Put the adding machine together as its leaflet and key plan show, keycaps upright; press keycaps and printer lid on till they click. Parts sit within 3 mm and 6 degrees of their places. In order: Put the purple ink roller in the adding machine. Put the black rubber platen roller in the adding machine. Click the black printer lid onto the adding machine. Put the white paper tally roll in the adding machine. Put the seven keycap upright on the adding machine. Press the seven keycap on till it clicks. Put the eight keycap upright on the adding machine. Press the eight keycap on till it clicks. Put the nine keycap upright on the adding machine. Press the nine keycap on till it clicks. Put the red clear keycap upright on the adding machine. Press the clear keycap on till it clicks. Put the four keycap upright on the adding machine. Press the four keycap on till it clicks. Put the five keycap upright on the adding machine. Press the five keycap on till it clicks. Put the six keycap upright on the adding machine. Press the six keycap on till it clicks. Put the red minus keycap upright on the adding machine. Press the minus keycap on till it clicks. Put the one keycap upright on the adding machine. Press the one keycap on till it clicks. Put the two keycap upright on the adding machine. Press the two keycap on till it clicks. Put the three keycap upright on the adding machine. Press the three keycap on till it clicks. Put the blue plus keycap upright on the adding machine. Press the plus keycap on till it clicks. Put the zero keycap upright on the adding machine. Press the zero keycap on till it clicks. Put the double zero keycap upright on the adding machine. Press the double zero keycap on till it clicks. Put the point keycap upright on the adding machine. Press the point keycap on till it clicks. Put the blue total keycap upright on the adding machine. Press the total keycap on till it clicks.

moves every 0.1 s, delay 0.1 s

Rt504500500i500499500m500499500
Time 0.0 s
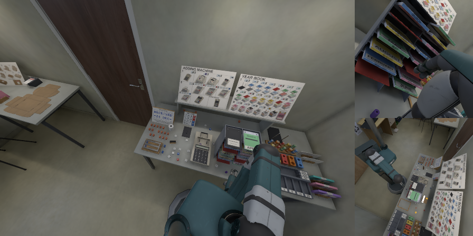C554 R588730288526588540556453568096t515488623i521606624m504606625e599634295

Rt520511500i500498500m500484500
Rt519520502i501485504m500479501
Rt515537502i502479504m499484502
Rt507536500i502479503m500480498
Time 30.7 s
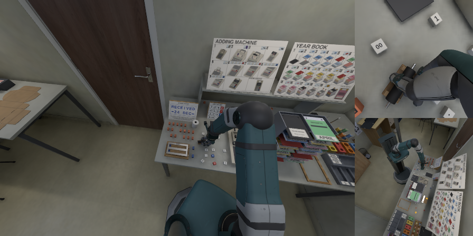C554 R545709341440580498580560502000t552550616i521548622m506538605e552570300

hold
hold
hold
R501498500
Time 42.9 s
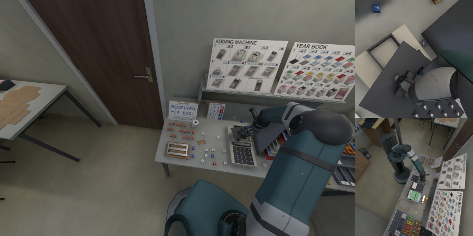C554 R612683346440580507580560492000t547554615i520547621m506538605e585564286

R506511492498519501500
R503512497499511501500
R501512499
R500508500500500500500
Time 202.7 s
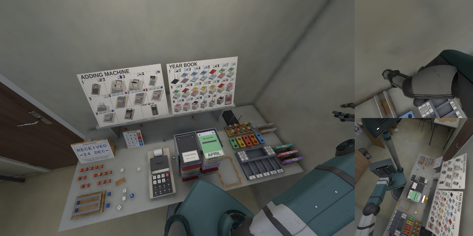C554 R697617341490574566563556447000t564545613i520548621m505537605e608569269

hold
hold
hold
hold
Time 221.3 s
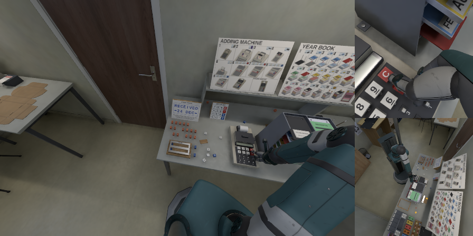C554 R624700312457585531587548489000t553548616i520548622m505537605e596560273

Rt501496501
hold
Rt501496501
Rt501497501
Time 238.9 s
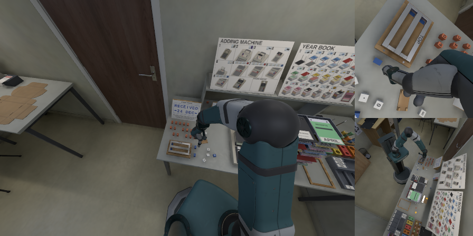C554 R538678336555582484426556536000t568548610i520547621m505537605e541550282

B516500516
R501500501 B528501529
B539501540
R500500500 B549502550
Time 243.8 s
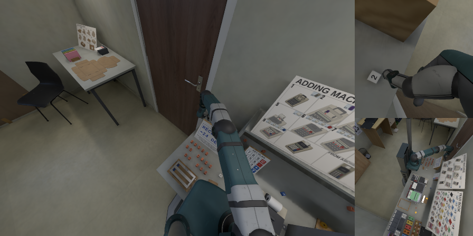C554 R556698399553580528429560463000t564545613i520547621m505537605e548612313

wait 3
R511507493500502500500t500501500
R522515487500503500500
R524522485500504500500
R519524488500503500500
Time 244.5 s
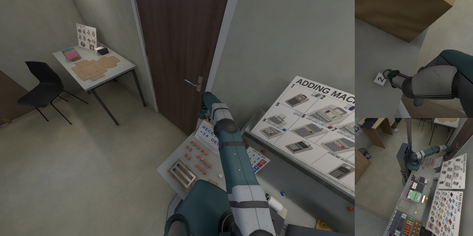C554 R561701396554580527429560464000t564545613i520547621m505537605e551609313

R510522493500502500500t500499500
R504516497
R501509499
Rt501500500
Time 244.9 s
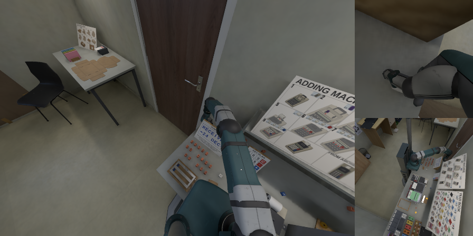C554 R566710393555580525427560467000t564545613i520547621m505537605e553611313

R500500500t500501500
hold
Rt496503500
Rt496503500
hold
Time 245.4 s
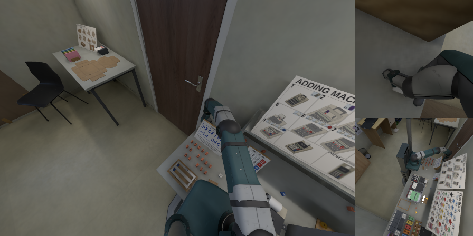C554 R566711393555580525427560467000t563546613i520547621m505537605e553611313

Rt497502501
Rt497501501
Rt497501501
Rt497501501
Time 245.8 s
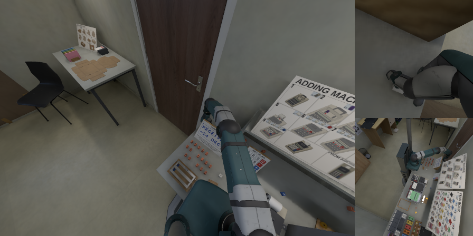C554 R566711393555580525427560467000t558549613i520547621m505537605e553611313

hold
Rt497500501
hold
hold
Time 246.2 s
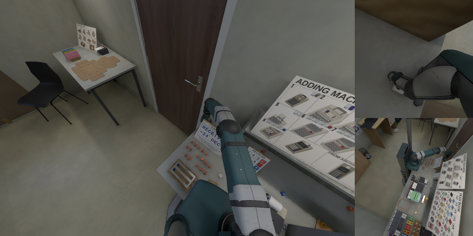C554 R566711393555580525427560467000t556549614i520547621m505537605e553611313

R500500500t497500501
hold
Rt498501500
Rt499501500
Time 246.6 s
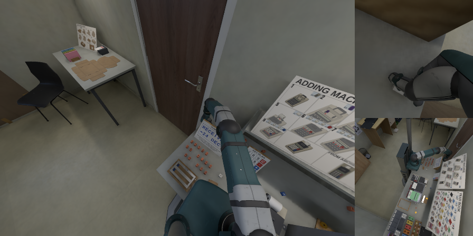C554 R566711393555580525427560467000t554549615i520547621m505537605e553611313

Ri500501500
R502493500499502500500t499501500
R504479499499505500500
R509463495498512500500
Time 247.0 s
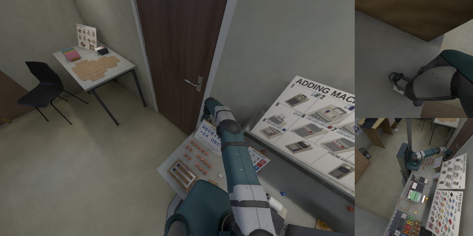C554 R566707393555580523426560469000t554550615i520548621m505537605e553609313

R516452488497520500500
R519448479497525500500
R517449468500526500500
R513452457503525499500
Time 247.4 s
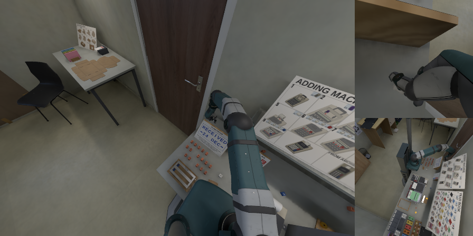C554 R573687384560580503420560492000t554550615i520548621m505537605e557588308

R509455450504524500500
R507459447505523500500
R506462446505522500500
R504467443505521500500
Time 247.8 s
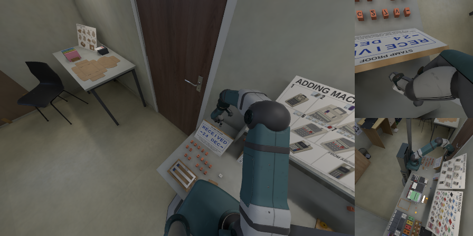C554 R576670362559580490423560523000t554550615i520548621m505537605e558560292

R502472439505520501500
R498480437505517501500
R495487435504515501500
R493492435503514501500
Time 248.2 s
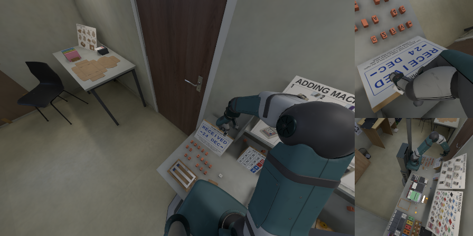C554 R575661336555582483431556546000t554550615i520548621m505537605e557542271

R493493438503513501500
R494494445503512501500
R495496454502510501500
R496498469501507501500
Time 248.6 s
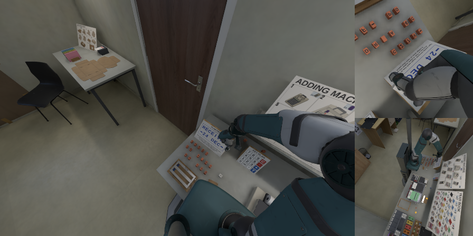C554 R572659316551583479438553558000t554550615i520548621m505537605e555535256

R499499486
hold
hold
R500500500
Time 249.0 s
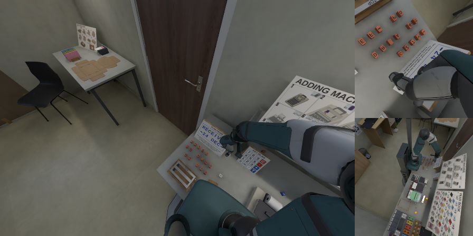C554 R571658310549584477441552561000t554550615i520548621m505537605e553533249

B497500498
B490500491
B479500481
B467501471
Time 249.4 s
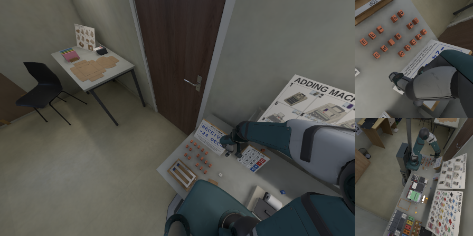C554 R571658309549584477440552561000t554550615i520548621m505537605e553533249

B456501463
R500499499 B447502456
B440503449
B435503443
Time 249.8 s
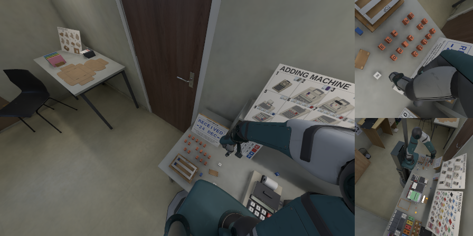C554 R571658310549584477441552561000t554550615i520548621m505537605e553533249

R500500499 B431504442
B430504441
B431504442
B434503445
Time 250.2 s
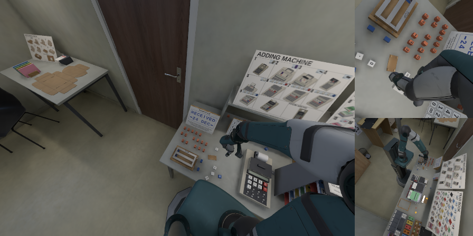C554 R572658310549584477441552561000t554550615i520548621m505537605e553533249

B439503449
B446502454
B455502461
B465501470
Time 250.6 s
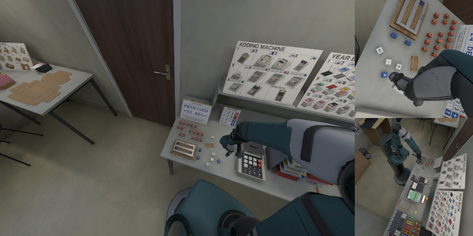C554 R572658310550584477441552561000t554550615i520548621m505537605e554533250

B476501480
R500500501 B488501491
hold
hold
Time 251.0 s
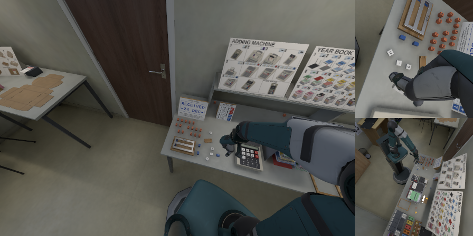C554 R571658310550584477441552561000t554550615i520548621m505537605e554533249

hold
hold
hold
hold
